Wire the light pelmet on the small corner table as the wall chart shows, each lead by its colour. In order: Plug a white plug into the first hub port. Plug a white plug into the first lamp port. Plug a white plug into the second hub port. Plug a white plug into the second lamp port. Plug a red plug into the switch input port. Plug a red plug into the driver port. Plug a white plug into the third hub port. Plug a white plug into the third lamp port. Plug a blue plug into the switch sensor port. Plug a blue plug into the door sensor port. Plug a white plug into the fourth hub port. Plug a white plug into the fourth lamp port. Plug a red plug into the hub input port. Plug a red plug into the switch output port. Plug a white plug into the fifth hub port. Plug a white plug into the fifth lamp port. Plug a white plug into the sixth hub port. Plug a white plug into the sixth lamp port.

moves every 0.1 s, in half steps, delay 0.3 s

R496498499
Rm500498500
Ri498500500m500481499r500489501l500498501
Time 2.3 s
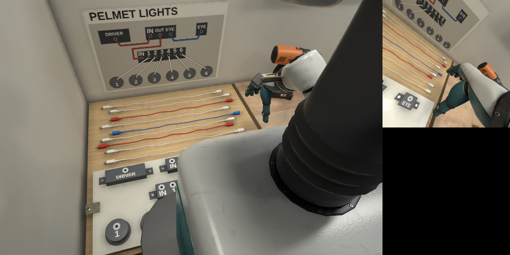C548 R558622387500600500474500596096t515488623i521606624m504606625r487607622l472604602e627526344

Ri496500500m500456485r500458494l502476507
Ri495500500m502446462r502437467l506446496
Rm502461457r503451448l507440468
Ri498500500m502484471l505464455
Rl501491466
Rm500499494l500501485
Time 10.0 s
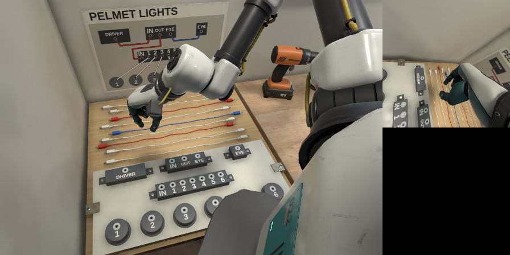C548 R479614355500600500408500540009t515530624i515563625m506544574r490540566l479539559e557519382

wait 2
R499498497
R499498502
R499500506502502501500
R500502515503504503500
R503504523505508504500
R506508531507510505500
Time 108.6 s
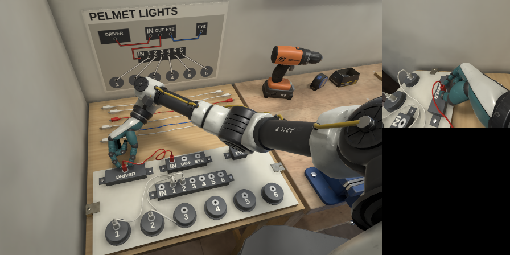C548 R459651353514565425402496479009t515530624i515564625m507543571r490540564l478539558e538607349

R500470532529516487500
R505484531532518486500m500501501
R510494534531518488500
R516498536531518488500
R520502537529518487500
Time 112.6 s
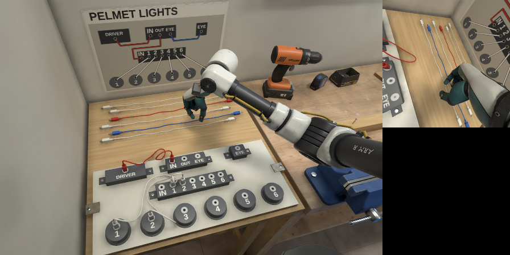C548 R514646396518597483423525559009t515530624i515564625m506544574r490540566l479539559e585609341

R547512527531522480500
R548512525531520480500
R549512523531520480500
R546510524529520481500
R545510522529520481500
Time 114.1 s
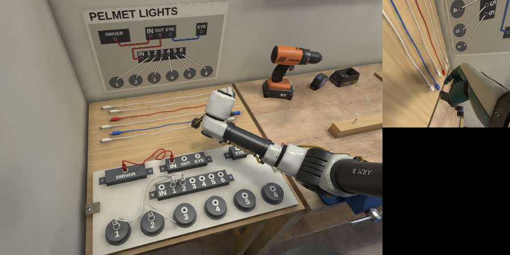C548 R545654414559577524466496594009t515530624i515564625m506544574r490540566l479539559e586621327

R503514499502504501500
R506532500502506501500
R506544500500506500500
R503542499
R501534498500502500500
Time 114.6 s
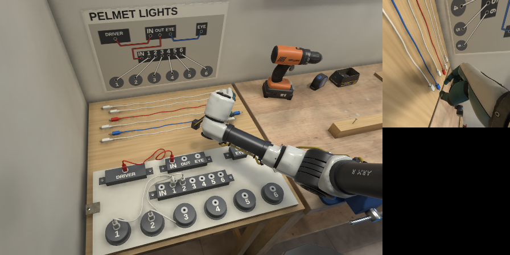C548 R546658414560576524468495595009t515530624i515564625m506544574r490540566l479539559e585622326

R501522498
R501510498
hold
hold
Ri500500501
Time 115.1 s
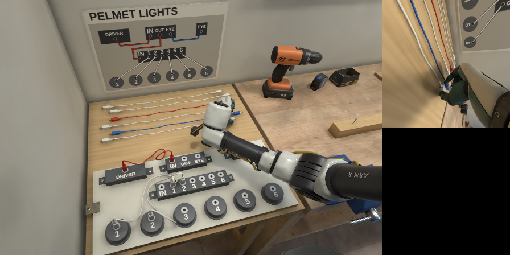C548 R547666414561576522470496595009t515530624i515564625m506544574r490540566l479539559e582623324

hold
hold
Rt500499501
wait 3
R503498499t501506500i501494500
hold
Rt501507500i501493500
Rt501506500i500494500
Rt501503499i500497499
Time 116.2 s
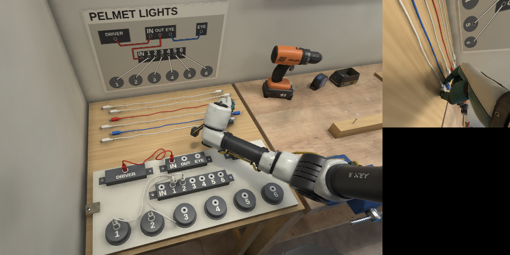C548 R547666414561576522470496595004t514533625i516560626m506544574r490540566l479539559e582623324

Rt502507497i501493497m500500499r500500499
Rt502511496i502489496m500500497r500500497l501500497
Rt502508498i501493498
Rt501506498i500495498m500500497r500500497
R498484499m500500497r500500497l500501498
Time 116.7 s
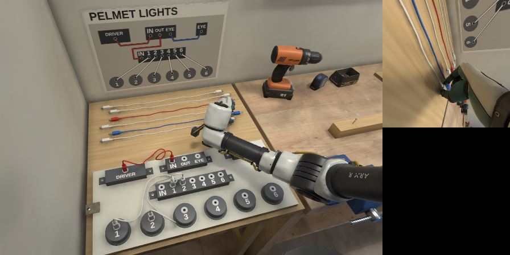C548 R547666414561576522470496595001t514535624i516558626m506544573r490540564l479539558e582623324

R497462501i501495498m500500497
R509436493496500500500m500500497r500501498
R530420473489498500500
R552422449486496499500i501494498l500501499
R566438429484496498500t501508498i501493498m500500498r500501499
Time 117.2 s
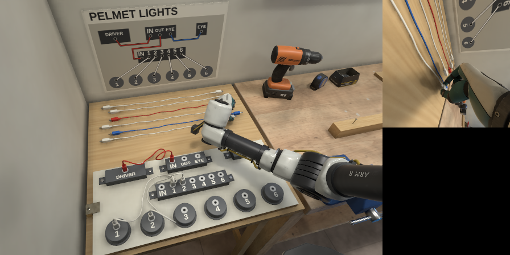C548 R547662415560577522470496595001t514535624i516558625m506544569r490540561l479540555e583622325

R567460410483496495500t501509498i501492498r500501498l500501498
R557478398483494493500t501510497i501490497m500500497
R546490387484494492500t502511497i502489496r500501498l500501498
R536500385485496494500i502488496m500501498r499501498
R529504382483498495500t502512496m500501498
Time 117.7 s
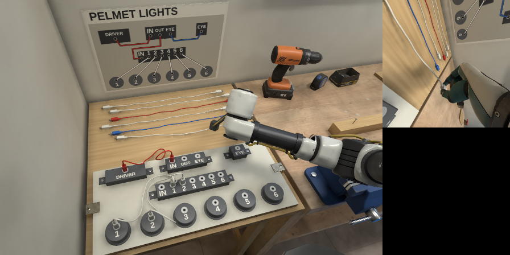C548 R560648399561578515466508594001t514536624i516558626m506544566r490542559l478541553e607614331

R524506383482496497500l500500499
R511508384478494502500
R492508394473492509500
R465508413467492517500
R439506442467490524500
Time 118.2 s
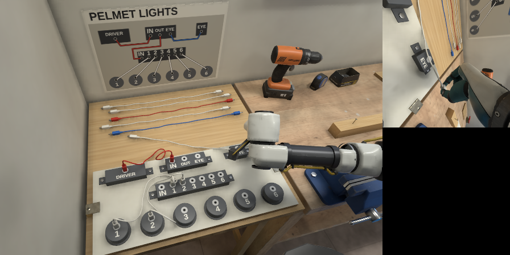C548 R569648368562578508461522589001t514536624i516558626m506545563r489543556l478542551e626608324

R417502465468490526500
R406496476469492529500
R403490479471492530500
R405482478472490532500
R409474480472490532500
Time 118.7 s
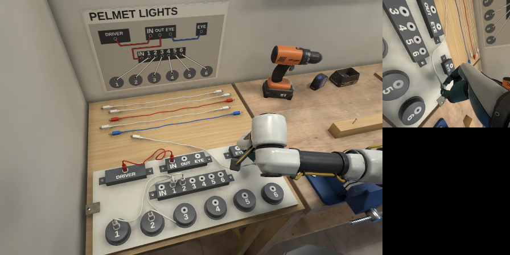C548 R557650354549587492450535579001t514536624i516558626m506545563r489543556l478542551e625609324

R412468478472492532500
R416464480472492532500
R419464481474492533500
R427462484474492535500
R434464483474494535500
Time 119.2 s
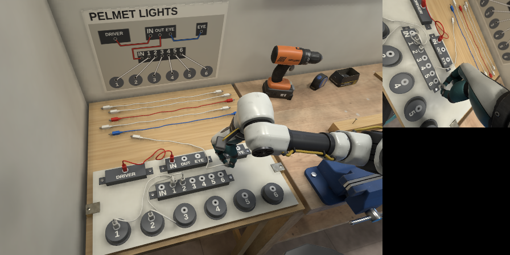C548 R534645349526593474434537566001t514536624i516558626m506545563r489543556l478542551e617607333

R439466485474494535500
R444472489475494535500
R455484493475496535500
R467498496477498536500
R479512498477498536500
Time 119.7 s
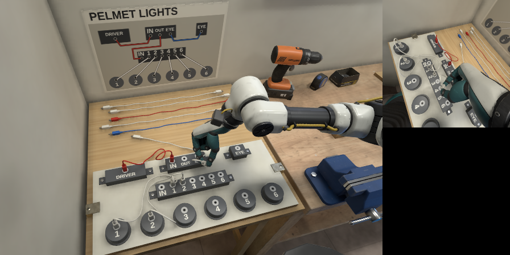C548 R517636344502589454420529553001t514536624i516558626m506545563r489543556l478542551e616594344

R489524496478500539500
R497534497481502538500
R503540497486506535500
R507538498490510531500
R508532501495512524500
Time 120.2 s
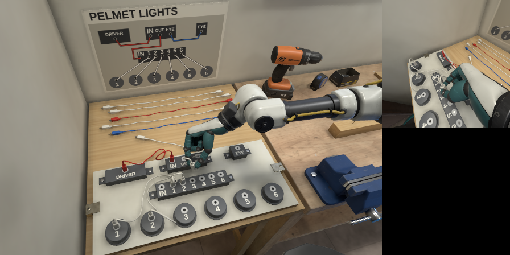C548 R510639343476574437412511547001t514536624i516558626m506545563r489543556l478542551e621581348

R507524503498510516500
R504514501501506509500t501509498i501491497
R503506499500504504500t501506498i501494498m500499501l501500501
R499500497m500499502r500500501l501499502
Rt502506498m500499503r500499502
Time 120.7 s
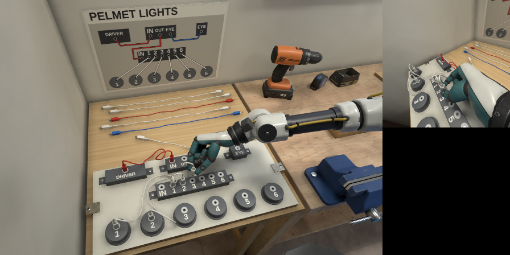C548 R512646343458565436415497553001t514536624i516558626m506545563r489543556l478542551e624584344

hold
hold
hold
R495498496
R493498495
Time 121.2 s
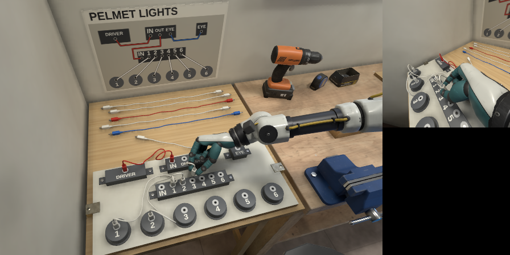C548 R512646344457564437416496554001t515535624i516558626m506544566r490542558l478541553e625584344

R491498495
hold
hold
hold
R500510496
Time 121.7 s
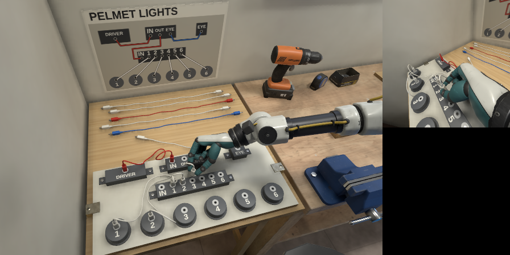C548 R511646343457564437416496554001t515535624i516558626m506544566r490542558l478541553e625587343

R500520496
R498526495
R496522494
R498516495501500498500
R499510497
hold
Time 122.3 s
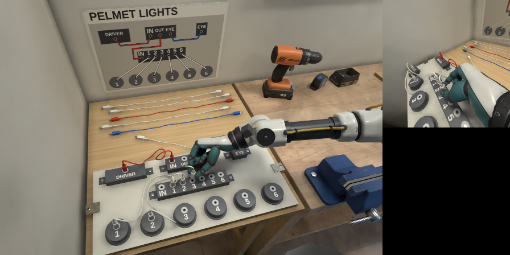C548 R511651343457564437416496554001t515535624i516558626m506544566r490542558l478541553e625594338

hold
R497500497t500508498i501493498r500500501l500500501
Rt500509498i501492498r500501500
Rt500510497i501491497m500500499r500501499l500500499
Rt500511497i501489496m500501498r500501498l501501498
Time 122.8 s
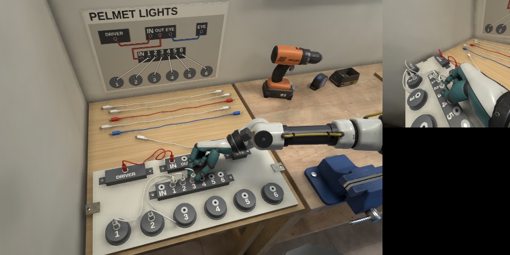C548 R512653343457564437416496554001t515535624i516558626m506544566r490542558l478541553e625596337

Rt501518494i503482493r500500499
Rt503527488i505473487
Rt504530487i506471486r500500499
R499502497m500500499
R497504497t503529487l500500499
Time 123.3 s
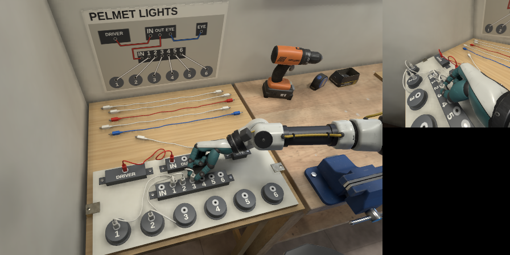C548 R511653343457565437416496554000t514536624i516557626m506545564r490543557l479542552e625596337

hold
R499504497
R499504497
hold
hold
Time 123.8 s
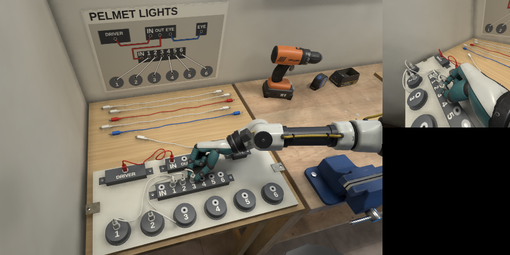C548 R511653343457564437416496554000t514537624i516557625m507545563r490543557l478542551e625597336

hold
R498506499
R498512499
R500514500
R501516498
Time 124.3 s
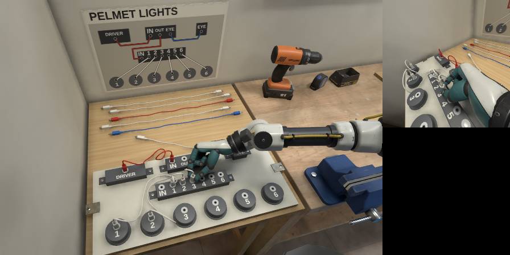C548 R511653343457564437416496554000t514537624i516557626m507545563r490543556l478542551e625597336

R501516498
R500518496
Rt503529486i506471485m500500499r500501499
hold
hold
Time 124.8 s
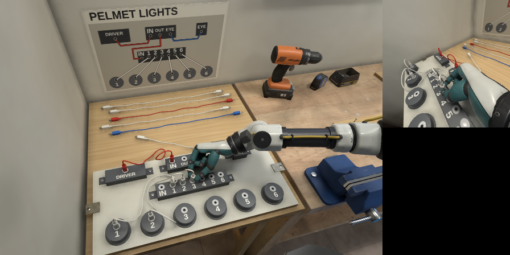C548 R511655343457564437416496554000t515537624i516557626m507545563r490543556l478542551e624599335

R497506497t503529487
R495500496t502521492i504479491m500500502r500499502l500499501
R495498496t500505498i501494497m500499506r500499504l501498505
Rt499494500i499506500m500497508r500496507l501498507
R498498495t500493500i499507500m500499508r500498507l501499506
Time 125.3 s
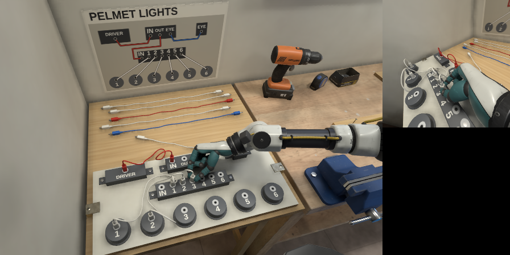C548 R511655343457564437416496554000t516537624i516557625m507545563r490543556l478541551e624599335

Rt500493500i499507500r500499505
Rt500497500m500500502r500500502l500500502
Ri500501500m499500502r500500502
Rr500500501
R496498499
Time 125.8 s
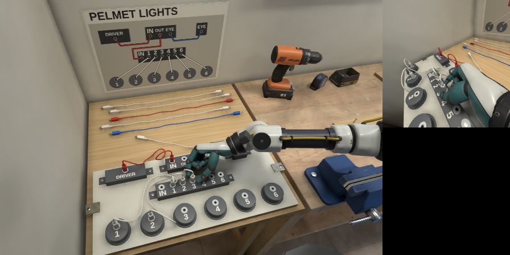C548 R511655343457565437416496554010t515529624i515565625m506543574r490540566l479539559e624599335

R498496499
R502486507501498498500
R509474516499494497500
R512456524502488494500
R511448528505482493500
R502450518512474496500
R495458509516468502500
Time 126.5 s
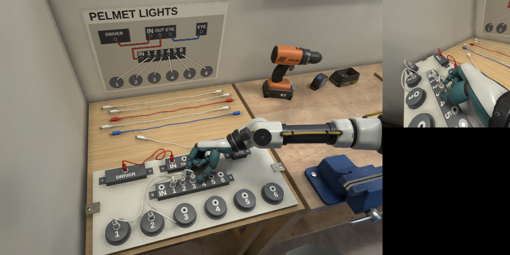C548 R512653344459565436415497552010t515529624i515565625m506543574r490540566l479539559e624594339

R493466502521466506500
R493470502524468509500
R492476505523470511500
R488478508525472514500
R485482511526472516500
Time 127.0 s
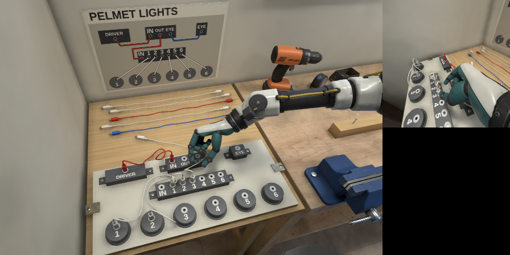C548 R514642349473572436405493532010t515529624i515565625m506543574r490540566l479539559e619576351

R482486512526474516500
R480488518526476516500
R480490518526476516500
R477494521528476517500
R477496521528476517500
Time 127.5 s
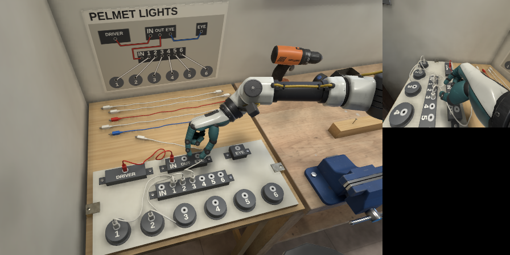C548 R511638352478583449403476502010t515529624i515565625m506543574r490540566l479539559e616583350

R478496517522480515500
R485496511517486511500
R492498505
R497498501504498501500
hold
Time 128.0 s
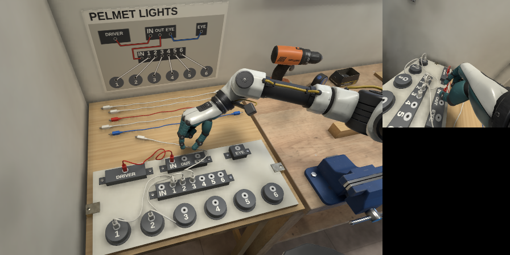C548 R506637358475589462408466479010t515529624i515565625m506543574r490540566l479539559e610591348

hold
hold
hold
R501496498
hold
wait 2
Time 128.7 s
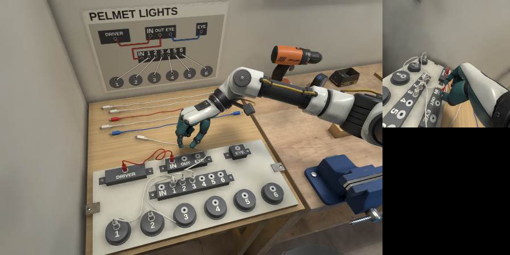C548 R505638359474590465410464475010t515529624i515565625m506543574r490540566l479539559e609593348

B503498502
B512492508
B522486514
R493504508 B528483517
B526484515
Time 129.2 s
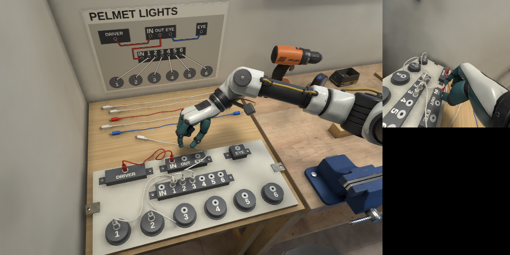C548 R505637359474590465410464475010t515529624i515565625m506543574r490540566l479539559e609593348

B515490509
hold
hold
hold
hold
